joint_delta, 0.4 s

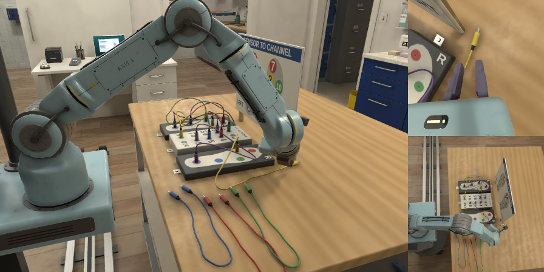R joints 11 51 -8 93 67 47 45, 691 -70 49, 48 45 -75, 67 -74 -1, 23. Torso joints 516. Base. Camera 204 -741 480, 29 87 -41, 95 -32 0

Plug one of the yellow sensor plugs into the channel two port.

R584559607495596569280500 B500500500
